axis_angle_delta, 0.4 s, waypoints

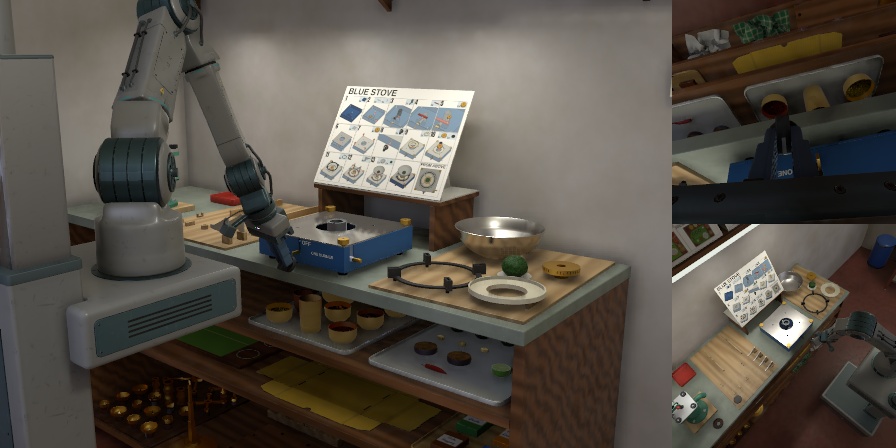R 492 94 47, 46 -2 -89, 14 99 5, 13. Base. Camera -640 -1042 508, 73 64 -23, 65 -76 0

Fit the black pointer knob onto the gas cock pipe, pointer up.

position: 1.1 2.6 0.2; rotation: -0.17 -0.95 0.27 26.1; gripper: 0.0
base: 0.0 0.0 0.0
